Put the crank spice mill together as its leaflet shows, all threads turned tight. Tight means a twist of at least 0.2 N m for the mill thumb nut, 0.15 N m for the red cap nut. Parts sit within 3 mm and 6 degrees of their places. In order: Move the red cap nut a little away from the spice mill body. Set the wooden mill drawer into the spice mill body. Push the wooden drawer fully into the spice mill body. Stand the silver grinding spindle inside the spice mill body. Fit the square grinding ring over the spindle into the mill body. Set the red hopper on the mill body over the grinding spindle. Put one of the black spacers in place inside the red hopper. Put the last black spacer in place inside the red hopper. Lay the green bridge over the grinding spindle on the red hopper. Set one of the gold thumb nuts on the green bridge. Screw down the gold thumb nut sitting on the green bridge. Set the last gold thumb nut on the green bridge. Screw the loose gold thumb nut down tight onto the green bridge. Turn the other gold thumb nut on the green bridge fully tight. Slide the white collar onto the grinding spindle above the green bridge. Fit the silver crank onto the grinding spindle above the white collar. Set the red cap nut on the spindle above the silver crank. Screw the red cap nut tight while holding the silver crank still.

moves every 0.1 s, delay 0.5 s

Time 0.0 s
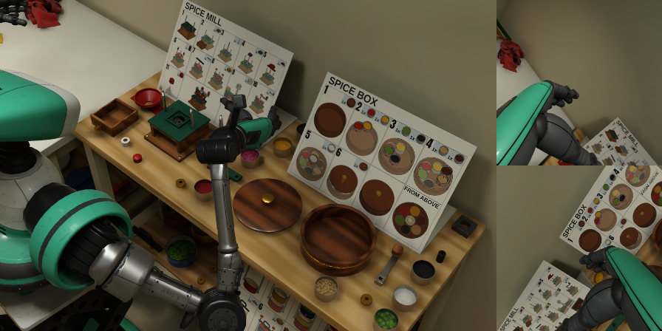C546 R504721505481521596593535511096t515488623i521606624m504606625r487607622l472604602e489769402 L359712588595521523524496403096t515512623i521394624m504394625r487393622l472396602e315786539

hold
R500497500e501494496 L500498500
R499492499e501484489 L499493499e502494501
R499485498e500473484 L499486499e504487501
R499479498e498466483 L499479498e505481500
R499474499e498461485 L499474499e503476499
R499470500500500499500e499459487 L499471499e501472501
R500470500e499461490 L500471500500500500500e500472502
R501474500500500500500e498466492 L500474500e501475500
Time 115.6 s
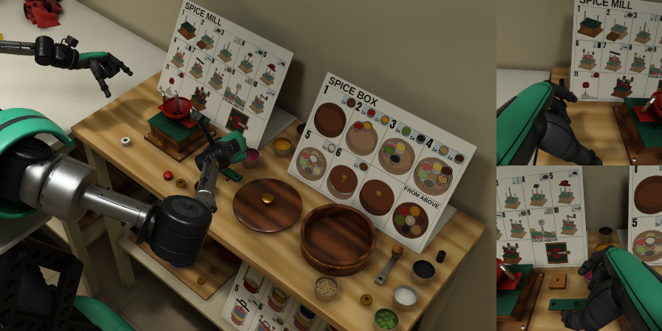C546 R484775529461573556582500557039t515510624i515584625m506543574r490540566l478539559e473709410 L409775594561573468454500411065t515507625i515399625m506457574r490460566l479461559e290716564

L503503509500497500500i500502501
L508508520500493500500t500494500i500508500
L514513532500489499500t500489500i500513500
L516515538500486499500t500490500
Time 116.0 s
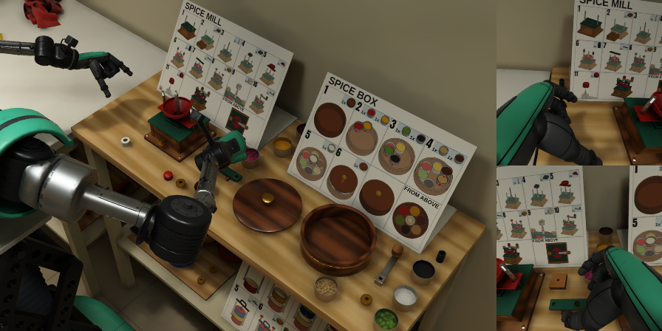C546 R484775529461573556582500557039t515510624i515584625m506543574r490540566l478539559e473709410 L409775594560573468454500411065t515507625i515399625m506457574r490460566l479461559e290716564

L517516542500485499500t500491500i500510500
L517516542500484499500t499490500i500512500
L517516542500484499500t500490500i500512500
L517516542500484499500t500491500i500510500e540519497
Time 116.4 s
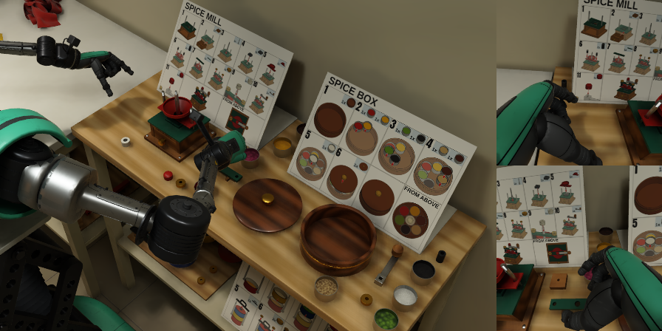C546 R484775529461573556582500557039t515510624i515584625m506543574r490540566l478539559e473709410 L411776597562573471457500410061t515506625i515402626m506457574r490460566l479461559e293718564

L518516542500484499500t500491500i500505500e545515497
L518515541501485499500t500502500i500501500
L516514535501486500500t500491499i501513498m500500499r500500499l500500499
L512511528501489500500t500498499i500501500m500500501r499500500l500500501
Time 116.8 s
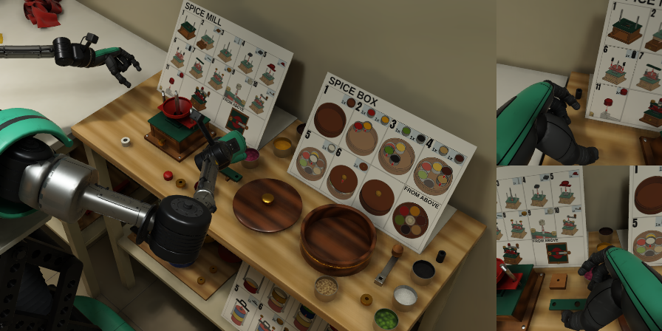C546 R484775529461573556582500557039t515510624i515584625m506543574r490540566l478539559e473709410 L419783616568572484478500403037t515490625i515420625m506457574r490460566l479461559e308730563

L507506516500493500500t500497499i500502500m500500501
Lt500499500i499495501r500500501l500500501
hold
Li500498500
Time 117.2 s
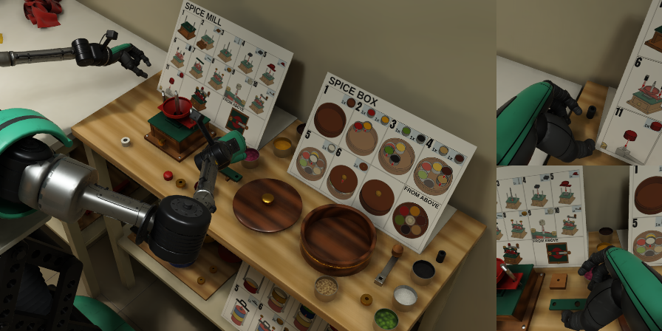C546 R484775529461573556582500557039t515510624i515584625m506543574r490540566l478539559e473709410 L425788631571571496495500400026t515483625i515426625m506457574r490460566l479461559e321734563

hold
L503503501500499500500
L509508503500498500500
L514511504500497500500
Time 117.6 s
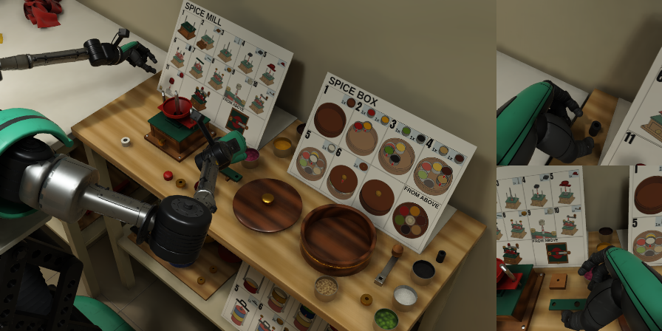C546 R484775529461573556582500557039t515510624i515584625m506543574r490540566l478539559e473709410 L428791638571571503505500400022t515479624i515429626m506457575r490460566l479461560e332735561

L515512503
L514512502
L512511501
L508508501
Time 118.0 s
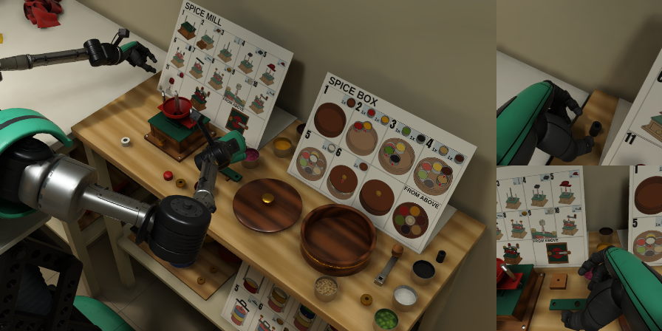C546 R484775529461573556582500557039t515510624i515584625m506543574r490540566l478539559e473709410 L429792639571571504506500400021t515478624i515428625m506457575r490460566l479461560e335735560

hold
L500501500
hold
L500500500t500495500i500505500
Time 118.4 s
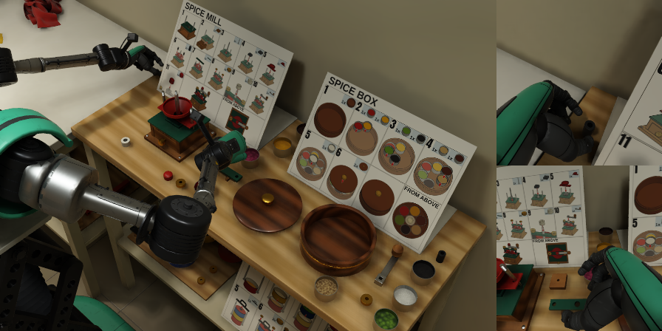C546 R484775529461573556582500557039t515510624i515584625m506543574r490540566l478539559e473709410 L434797640571571506508500400021t515478624i515428625m506457575r490460566l479461560e344734558

hold
Lt500495500i500505500
Lt500496500i500505500
Lt500496500i500505500
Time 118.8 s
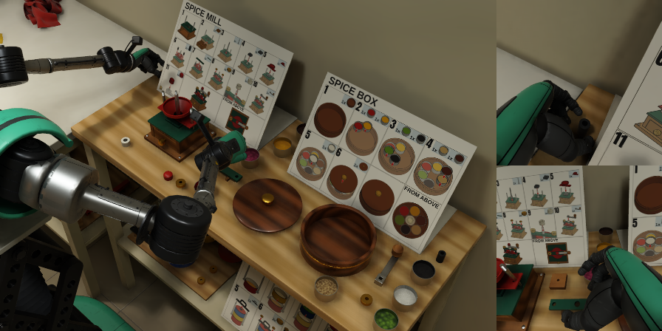C546 R484775529461573556582500557039t515510624i515584625m506543574r490540566l478539559e473709410 L436799640571571506508500400021t515478624i515428625m506457575r490460566l479461560e350732557

Lt500496500i500505500
Lt500496500i500506500
Lt499496500i500505500
Lt499496500
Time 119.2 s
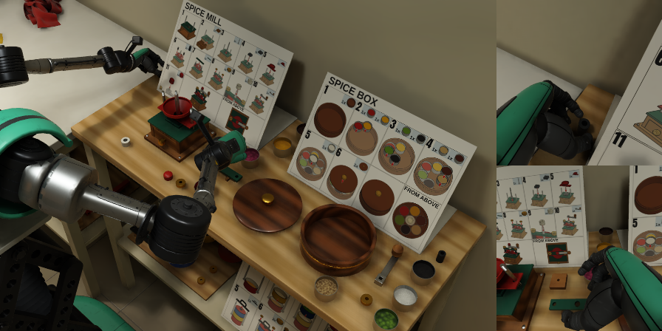C546 R484775529461573556582500557039t515510624i515584625m506543574r490540566l478539559e473709410 L436799640571571506509500400013t515473624i515433626m506457575r490460566l479461560e351732557

Lt500496499i501504499m500500499r500500499l500500499
Lt501492497i501509497m500500497r500500497l500500497
Ll501500497
L500497500t501490497i501510497m500500497r500500497
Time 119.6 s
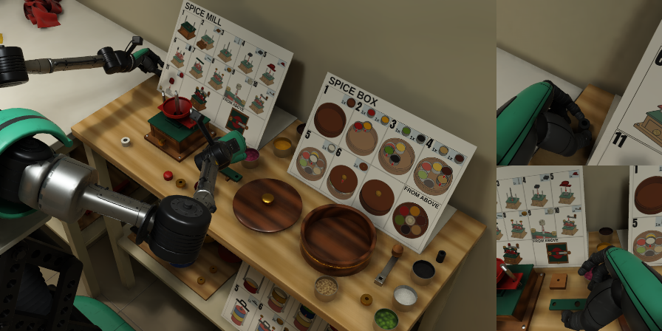C546 R484775529461573556582500557039t515510624i515584625m506543574r490540566l478539559e473709410 L436799640571571506509500400007t515469624i516438626m506457575r490460566l479461560e351732557

L500491500m500500497r500500497l501499498
L500486500m500500497r500500497l501500498
L500484500m500500497r500500497l500500498
L500487500m500500497r500500497l500500498
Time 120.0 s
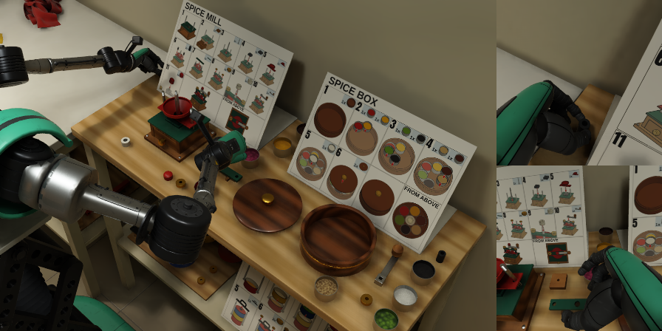C546 R484775529461573556582500557039t515510624i515584625m506543574r490540566l478539559e473709410 L436799640571571506509500400005t515468624i516440626m506457573r490460564l478461558e351732557

hold
L500498500500500500500m500500497r500499497l500499498
hold
Lm500500497l500499498
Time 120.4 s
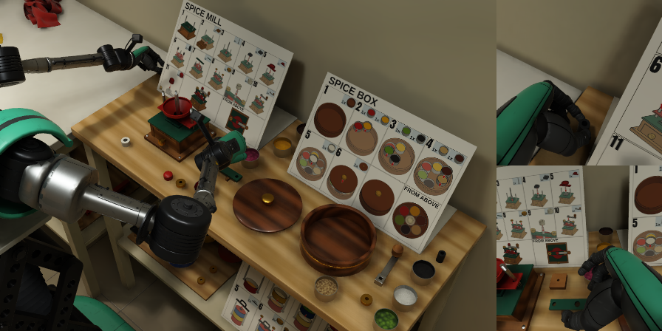C546 R484775529461573556582500557039t515510624i515584625m506543574r490540566l478539559e473709410 L436795640570571506509500400005t515468624i516441626m506456569r490460561l479460555e346733558

L498498499
L491490498m500499498r499499499l500499499
L483480496500501500500
L478468488500504500500e447499512
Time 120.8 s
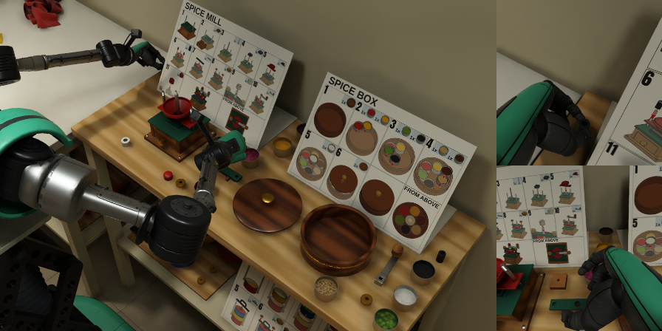C546 R484775529461573556582500557039t515510624i515584625m506543574r490540566l478539559e473709410 L436793640570571506509500400005t515468624i516441626m506456566r490460558l479460553e345733559

L480462477500508499500t502491498r500498499e443493513
L490463464500513499500
L501469456500517499500
L512473452501520499500
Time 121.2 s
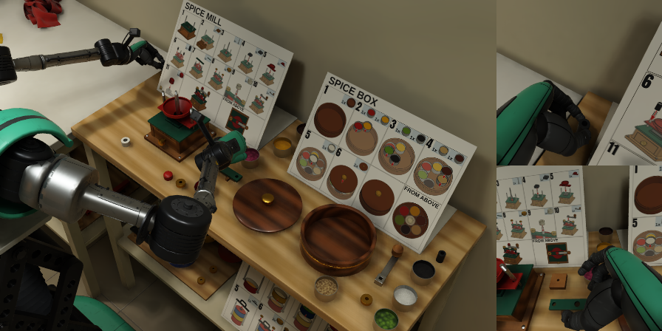C546 R484775529461573556582500557039t515510624i515584625m506543574r490540566l478539559e473709410 L434790640570571506509500400005t515468624i516441626m506456563r490459556l478458551e342734559

L516477451501520500500
L518478451500520500500
L518478451500520499500
L518477451500520499500
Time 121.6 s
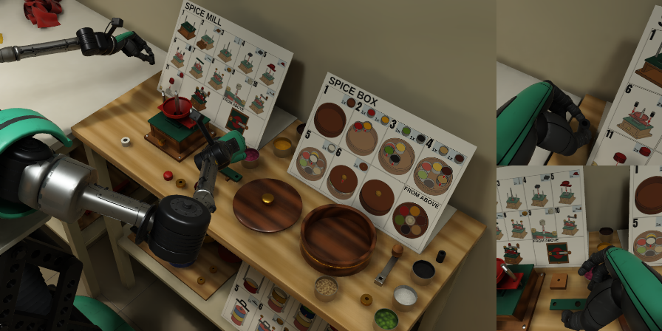C546 R484775529461573556582500557039t515510624i515584625m506543574r490540566l478539559e473709410 L428775627571570496494501400005t516468624i516441626m506455563r490457556l478458551e318732564

L518478451500520499500e501486507
L518481451500520499500e504486507
L517487453500520499500
L514497461500518500500
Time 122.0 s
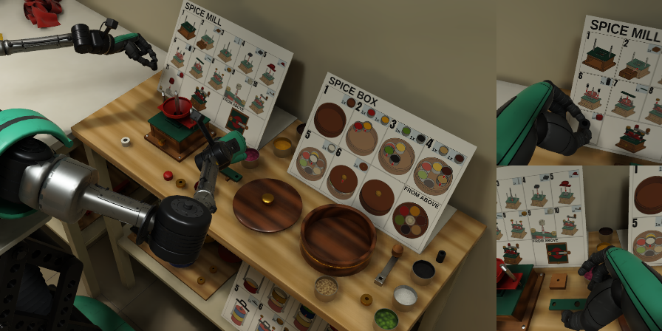C546 R484775529461573556582500557039t515510624i515584625m506543574r490540566l478539559e473709410 L434768609568571481471502404005t516468624i516441626m506455563r490457556l478458551e314729565

L510504471500514500500
L505505484500508499500
hold
hold
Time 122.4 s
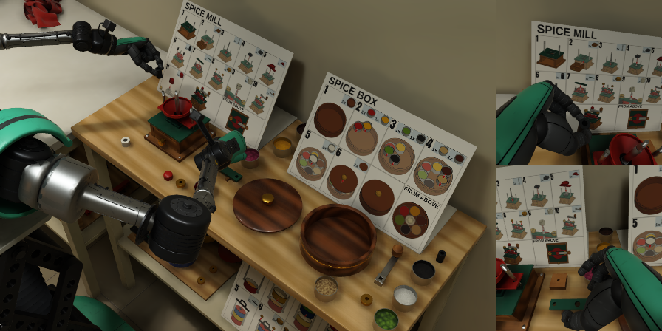C546 R484775529461573556582500557039t515510624i515584625m506543574r490540566l478539559e473709410 L441760587560570462444503417005t516468624i516441626m506455563r490457556l478458551e314723568

hold
hold
L499503501499501501500
L499507503498501501500
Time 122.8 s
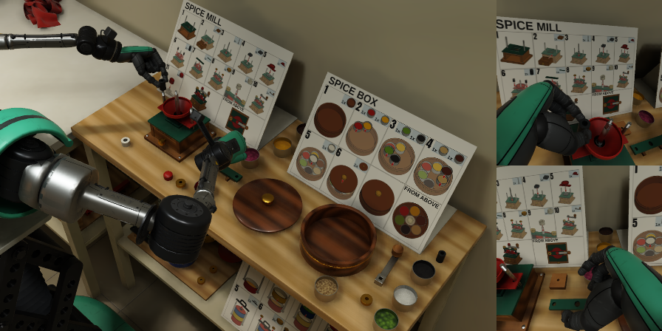C546 R484775529461573556582500557039t515510624i515584625m506543574r490540566l478539559e473709410 L443761579555570454434503425005t516468624i516441626m506455563r490457556l478458551e316723569

L499509502t500490497
L500509500
hold
L500502500
hold
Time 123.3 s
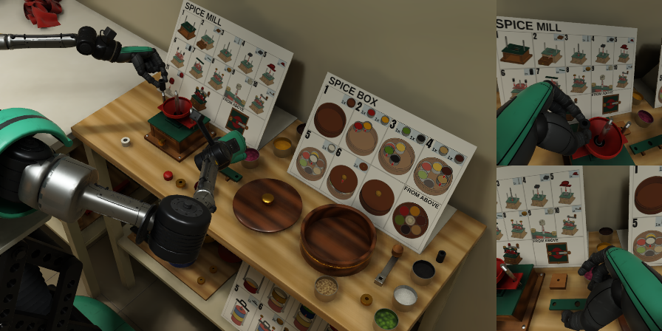C546 R484775529461573556582500557039t515510624i515584625m506543574r490540566l478539559e473709410 L443762579554570453433502425005t516468624i516441626m506455563r490457556l478458551e317723569

hold
L500502500
L500505499501500500500
L499513499
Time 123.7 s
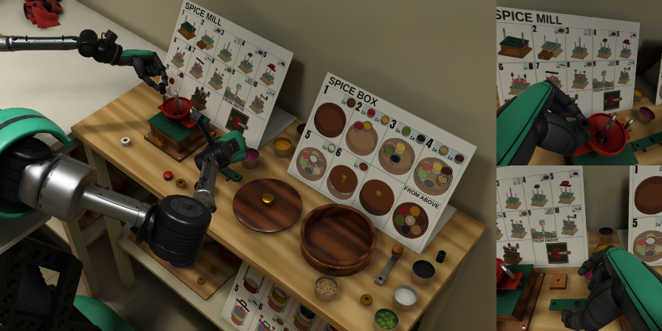C546 R484775529461573556582500557039t515510624i515584625m506543574r490540566l478539559e473709410 L443765579554569452433501426005t515468624i516440626m506455563r490457556l478458551e317724568

L500520499
L500523499
L500521500
L499515500
L499511500
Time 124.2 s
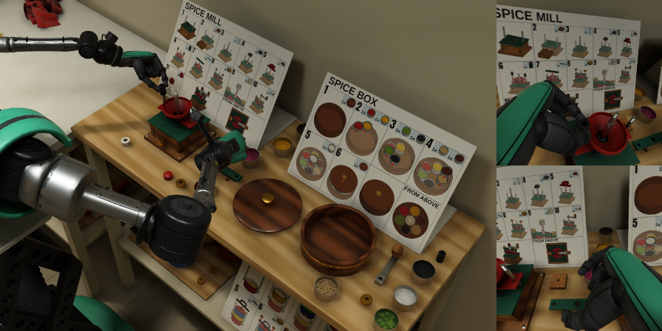C546 R484775529461573556582500557039t515510624i515584625m506543574r490540566l478539559e473709410 L443767579554570453433502426005t515468624i516440626m506455563r490457556l478458551e317725568

L499505499
L500502499500500501500
L500500500
hold
